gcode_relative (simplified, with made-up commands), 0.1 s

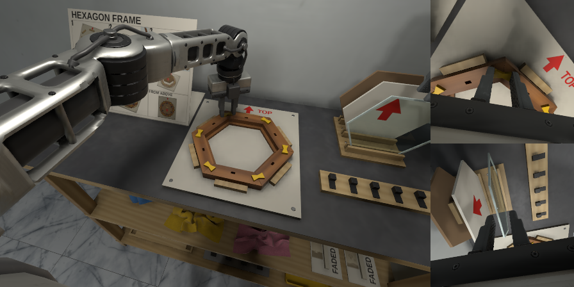R 562 -317 215, 0 0 -100, -100 0 0, 24. L 602 103 47, 0 0 -100, 50 -87 0, 27. Base. Camera 114 19 446, 65 16 -74, 25 -97 0

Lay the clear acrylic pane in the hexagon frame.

T1 G91 G1 X0.0 Y0.2 Z-13.5
T2 G91 G1 X0.0 Y0.0 Z0.0 A0.0 B0.0 C0.0 S0.0
